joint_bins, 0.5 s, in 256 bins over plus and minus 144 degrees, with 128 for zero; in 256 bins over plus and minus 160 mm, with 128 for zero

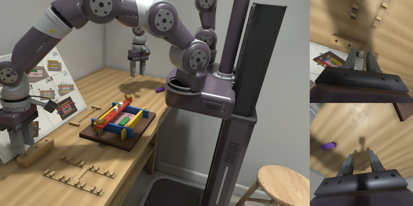R joints -10 9 36 110 0 25 41, 361 -134 119, -1 0 -100, 51 86 -1, 47. L joints 39 49 19 67 0 44 -29, 445 505 68, 0 0 -100, -19 98 0, 32. Torso joints 687. Base. Camera -48 911 494, 25 -87 -43, -94 -32 9

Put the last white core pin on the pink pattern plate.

128 128 128 128 128 128 128 127 128 128 128 128 128 128 128 0 128 128 128 128
